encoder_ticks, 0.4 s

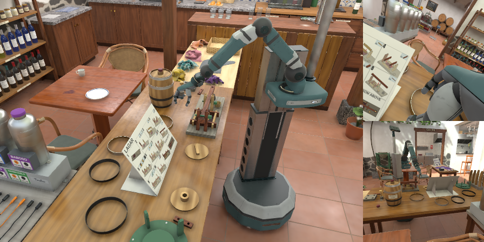R joints 95 37 101 -1 25, 30 -642 244, 24 -17 -96, -42 -91 5, 32, tips 16 14 124, 15 80 125, 7 43 74. Torso joints 758. Base. Camera 1354 -811 1049, -81 10 -57, 12 99 0
3132,2469,3194,2040,2330,32,16,14,124,15,80,125,7,43,74,758,0,0,2048

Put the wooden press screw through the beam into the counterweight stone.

3132,2469,3195,2039,2330,32,16,14,124,15,80,125,7,43,74,758,-119,8,1954
